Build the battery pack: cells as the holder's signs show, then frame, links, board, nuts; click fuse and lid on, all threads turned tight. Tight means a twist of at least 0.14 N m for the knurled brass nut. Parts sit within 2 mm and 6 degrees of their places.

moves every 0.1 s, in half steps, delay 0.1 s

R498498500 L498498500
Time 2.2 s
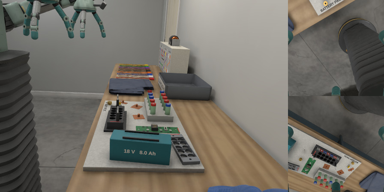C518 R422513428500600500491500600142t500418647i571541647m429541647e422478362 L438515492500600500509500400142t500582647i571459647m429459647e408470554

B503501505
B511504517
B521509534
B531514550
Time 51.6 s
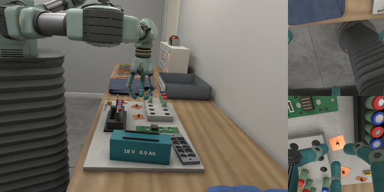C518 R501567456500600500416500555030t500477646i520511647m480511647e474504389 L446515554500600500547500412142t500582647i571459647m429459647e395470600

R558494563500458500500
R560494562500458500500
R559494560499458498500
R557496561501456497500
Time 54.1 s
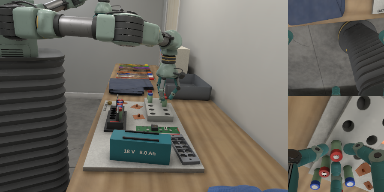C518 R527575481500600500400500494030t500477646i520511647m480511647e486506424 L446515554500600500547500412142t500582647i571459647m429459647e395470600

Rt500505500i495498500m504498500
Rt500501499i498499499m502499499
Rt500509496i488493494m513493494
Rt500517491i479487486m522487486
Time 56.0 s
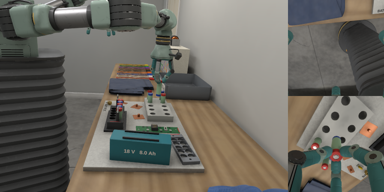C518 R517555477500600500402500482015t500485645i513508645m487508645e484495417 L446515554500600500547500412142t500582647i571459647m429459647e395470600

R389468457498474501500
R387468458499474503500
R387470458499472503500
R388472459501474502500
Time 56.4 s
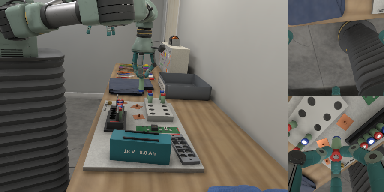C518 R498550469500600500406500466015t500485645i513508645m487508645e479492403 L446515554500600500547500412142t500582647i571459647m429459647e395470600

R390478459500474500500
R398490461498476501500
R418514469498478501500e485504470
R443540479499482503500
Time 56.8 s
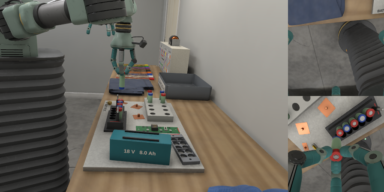C518 R479547462501600500413501451015t500485645i513508645m487508645e474491393 L446514554500600500547500412142t500582647i571459647m429459647e395470600

R469570491
R487586497501494502500
R496580500
R497560499
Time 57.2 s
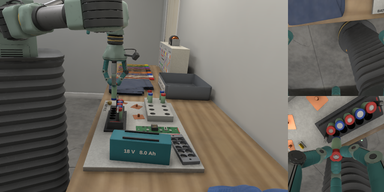C518 R473560460500600500417500445015t500485645i513508645m487508645e473496390 L446515554500600500547500412142t500582647i571459647m429459647e395470600

R496530500
hold
hold
hold
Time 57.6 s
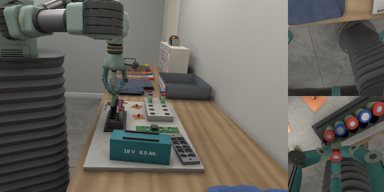C518 R473566460500600500417500445015t500485645i513508645m487508645e474500390 L446515554500600500547500412142t500582647i571459647m429459647e395470600

hold
R500498500
R501500502
R503502501i478488486m521487486
R501504502
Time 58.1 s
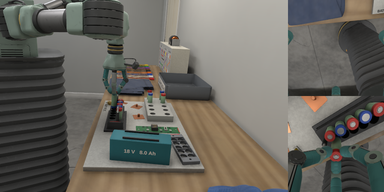C518 R474566460500600501417500445015t500485645i513508645m487508645e474500390 L446515554500600500547500412142t500582647i571459647m429459647e395470600

R498508501
R496510502
R496510502
R498510501
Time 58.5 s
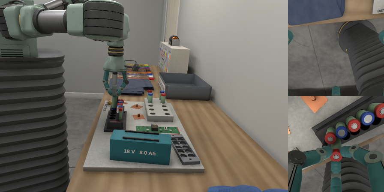C518 R474568460500600501417500445015t500485645i513508645m487508645e474501390 L446515554500600500547500412142t500582647i571459647m429459647e395470600

R497510499
R496510500t500515492i483490489m517489489
R496506500t500506498i493496497m507496497
Rt500499500i501500500m499500500
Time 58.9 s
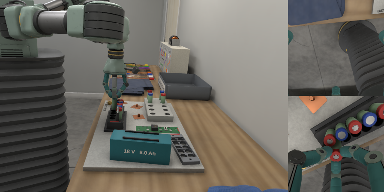C518 R474571460500600501417500445015t500485645i513508645m487508645e474502390 L446515554500600500547500412142t500582647i571459647m429459647e395470600

R498498501t500498500i502501500m499501500
Rt500498499m498501499
hold
Rt500499500i501501500m499501500
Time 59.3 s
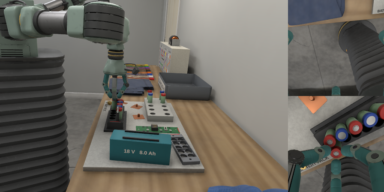C518 R474571460500600501417500445020t500482645i516509646m485509645e474502390 L446515554500600500547500412142t500582647i571459647m429459647e395470600

Rt500498501i502501501m498501501
Rt500498501i502501501m498501501
Rt500498501i502501501m498501501
hold
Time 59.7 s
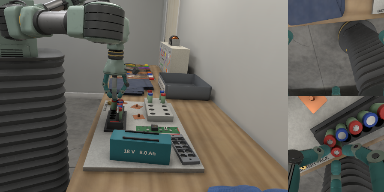C518 R474571460500600501417500445024t500480646i517510646m483510646e474502390 L446515554500600500547500412142t500582647i571459647m429459647e395470600

hold
Rt500499500
R500490504t500498500i502501500m498501500
R508472512500498500500t500498500
R527462527
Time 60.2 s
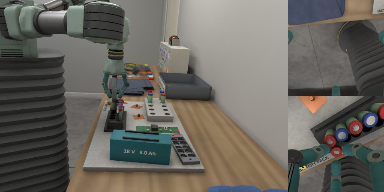C518 R474571460500600501417500445027t500479646i518511647m482511646e474502390 L446515554500600500547500412142t500582647i571459647m429459647e395470600

R550464547500496500500
R571478563500496500500
R584490574500494500500
R588498579499494498500e535488592
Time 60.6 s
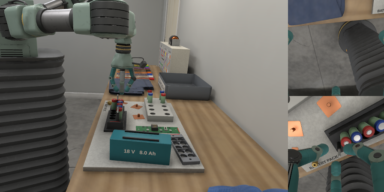C518 R482565467499600501418500443030t500477647i520512647m480511646e477499397 L446514554500600500547500412142t500582647i571459647m429459647e395470600

R587500580499494498500
R586502578
R585506576501496497500
R575514565501496497500
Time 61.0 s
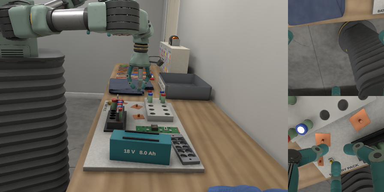C518 R499566482499600500420499440030t500477647i520512647m480511646e483497413 L446515554500600500547500412142t500582647i571459647m429459647e395470600

R555520548499496498500
R532522529
R513514513
R502502504502498499500
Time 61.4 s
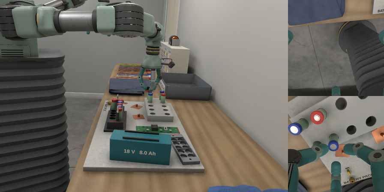C518 R511569492499600499421499438030t500477647i520512647m480511646e486499426 L446515554500600500547500412142t500582647i571459647m429459647e395470600

hold
hold
hold
R498508501
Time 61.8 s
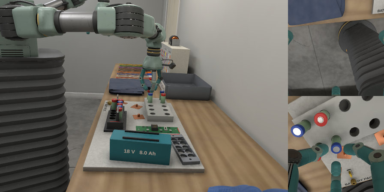C518 R511570492500600500422500438030t500477647i520512647m480511646e486500427 L446514554500600500547500412142t500582647i571459647m429459647e395470600

R497516499
R497522499
R497520499
R497516499
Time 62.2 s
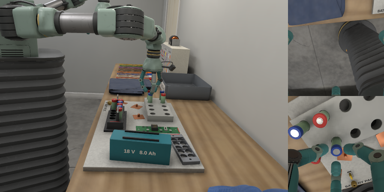C518 R511573492499600500422500438030t500477647i520512647m480511646e486502427 L446515554500600500547500412142t500582647i571459647m429459647e395470600

R497510499
hold
hold
hold
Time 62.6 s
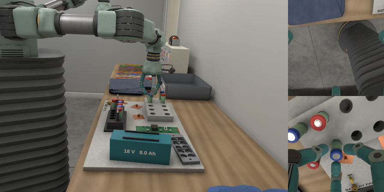C518 R511575492500600500422500438030t500477647i520512647m480511646e486503427 L446515554500600500547500412142t500582647i571459647m429459647e395470600

Rt500505500i496497500m504498500
hold
Rt500505500i496497500m504498500
Rt500501500i499500500m501499500
Rt500507497i490495495m509494495
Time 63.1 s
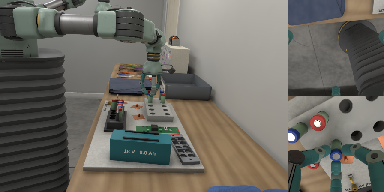C518 R511575492500600500422500438021t500482647i516509647m484510647e486503427 L446515554500600500547500412142t500582647i571459647m429459647e395470600

Rt500515493i480489489m519489489
Rt500521489i474485483m525485483
Rm525487484
Rt500518490i477487485m523487485
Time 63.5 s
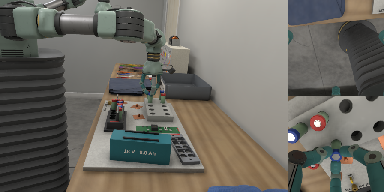C518 R511575492500600500422500438015t500485646i513507645m486507645e486503427 L446515554500600500547500412142t500582647i571459647m429459647e395470600

Rt500517491i479488486m522488486
Rt500516491m521489487
Rt500515492i480489488m520489488
Ri481489488m520490488
hold
R496484502t500514492m519490488
